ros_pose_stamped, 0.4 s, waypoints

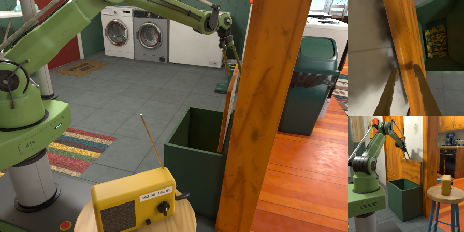R 802 667 771, 38 0 -92, -92 0 -38, 44. Camera 862 -615 1141, -26 85 -46, 95 31 3
pose: {position: {x: 0.8020, y: 0.6667, z: 0.7705}, orientation: {x: -0.694, y: 0.693, z: -0.137, w: 0.139}}
gripper: {position: 0.0440}

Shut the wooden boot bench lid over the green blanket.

pose: {position: {x: 0.7679, y: 0.6670, z: 0.7590}, orientation: {x: -0.690, y: 0.688, z: -0.159, w: 0.159}}
